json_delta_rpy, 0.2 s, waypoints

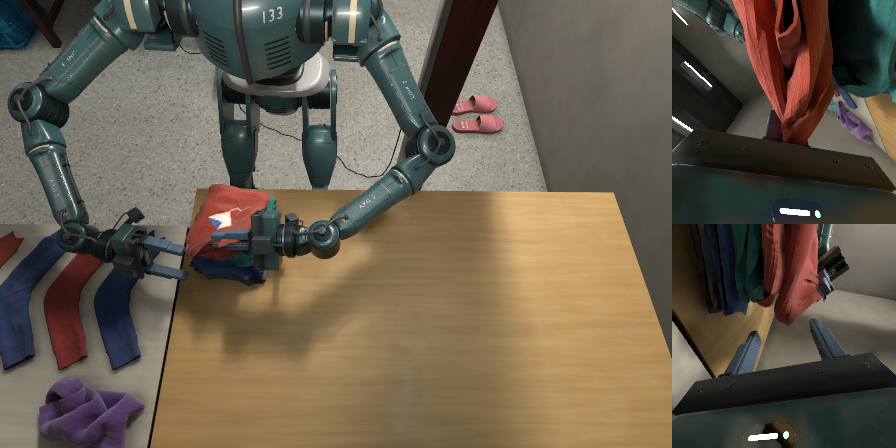R 543 -105 97, 15 98 -9, -36 14 92, 69. L 505 -20 141, 4 -100 -8, 76 8 -64, 6. Base. Camera 799 219 859, -43 -1 -90, -7 100 2

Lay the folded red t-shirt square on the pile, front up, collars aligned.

{"right": {"position": {"x": -0.1, "y": 5.0, "z": 0.0}}, "left": {"position": {"x": -0.2, "y": 0.0, "z": -0.3}, "grip": 0.07}, "base": {"forward": 0.0, "left": 0.2, "turn_left": 0.0}}
